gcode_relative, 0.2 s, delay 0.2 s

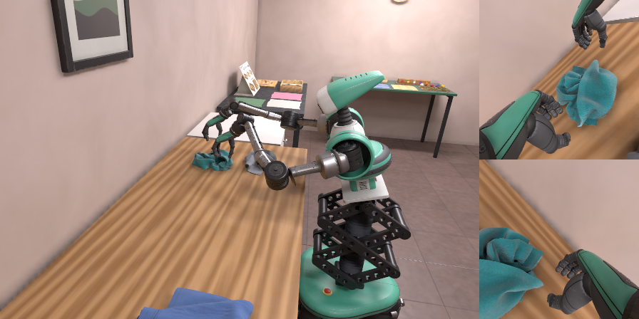R 770 -181 890, 0 1 -100, 97 23 0, 44, tips 15 17 124, 21 76 126, 4 76 125, -12 78 121, -28 79 110. L 648 37 894, 1 1 -100, -99 16 -1, 40, tips 15 -19 125, 21 -74 126, 4 -74 125, -12 -75 122, -27 -76 109. Base. Camera 261 1580 1540, 18 -90 -39, -98 -21 3

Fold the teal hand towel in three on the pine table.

T1 G91 G1 X0.7 Y1.9 Z-3.7 A0.0 B0.0 C2.0 S44.4
T2 G91 G1 X0.8 Y-2.9 Z-3.8 A-0.3 B-2.1 C5.6 S40.0
